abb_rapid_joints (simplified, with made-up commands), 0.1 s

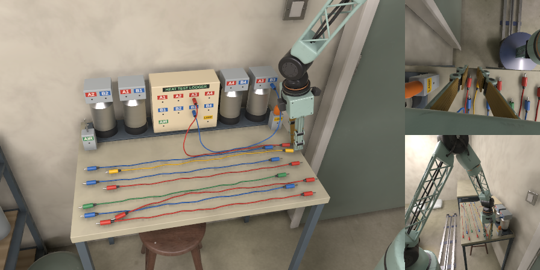R joints 68 30 124 -22 33 137, 179 -567 29, -22 1 -97, 10 99 -1, 30. Torso joints 15. Base. Camera 772 299 847, -20 -75 -63, -97 22 4
MoveAbsJ [68.5,30.2,123.7,-22.0,33.3,136.7], v10, fine, tool0;
g_MoveTo 29.6;
Set_torso [15.2];
Set_base [0.0,0.0,0.0];

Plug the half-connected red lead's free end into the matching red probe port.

MoveAbsJ [68.6,29.8,122.9,-20.4,34.8,133.3], v80, fine, tool0;
Set_base [0.1,0.0,0.0];
